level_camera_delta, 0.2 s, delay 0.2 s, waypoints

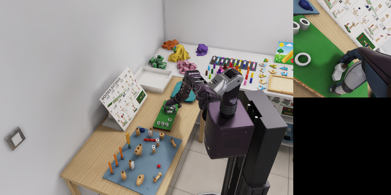R 72 1298 1404, -1 100 4, -93 -2 36, 55, tips 12 4 104, 20 71 105, 5 71 105, -8 34 55, -18 33 50. Base. Camera 1335, -5 63 77, 100 8 0

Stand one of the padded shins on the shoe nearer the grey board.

R499444500500501501497t501503500i500500500m500500500r500500499l501499499 B499500500
